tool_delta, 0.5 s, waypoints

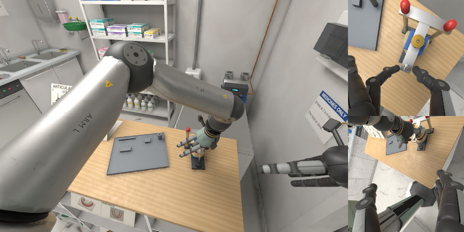R 260 330 197, -57 74 35, 82 52 23, 126, tips 0 -75 145, 23 74 147, 0 74 147, -23 74 147. L 123 535 443, -11 95 29, 96 4 26, 26, tips 0 23 145, 23 -102 129, 0 -21 146, -23 -102 129. Base. Camera 695, 0 62 78, 100 0 0

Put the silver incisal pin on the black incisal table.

R500500500499500500500 L488479425501513500533t500517500m500483500r500500500 B500500500
